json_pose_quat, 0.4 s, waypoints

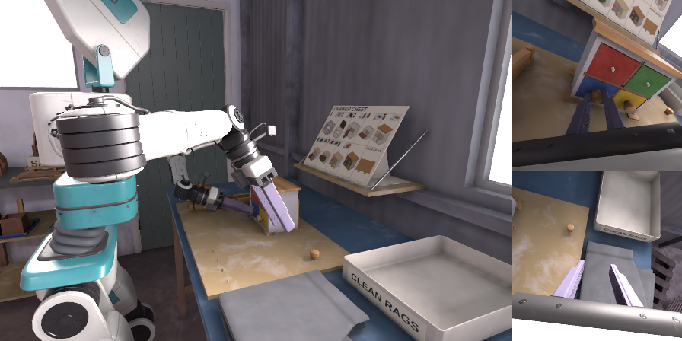R 451 -363 183, 45 -14 -88, 0 -99 15, 55. L 523 64 53, 91 -24 -35, 0 -83 56, 24. Base. Camera 168 -932 448, 35 91 -22, 93 -36 0
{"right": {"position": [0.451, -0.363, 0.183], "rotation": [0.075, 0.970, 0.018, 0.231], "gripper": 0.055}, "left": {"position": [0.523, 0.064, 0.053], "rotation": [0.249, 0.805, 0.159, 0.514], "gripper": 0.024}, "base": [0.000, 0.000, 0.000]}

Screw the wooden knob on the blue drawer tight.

{"right": {"position": [0.451, -0.363, 0.182]}, "left": {"position": [0.524, 0.062, 0.052], "rotation": [-0.144, 0.828, -0.096, 0.533], "gripper": 0.012}}
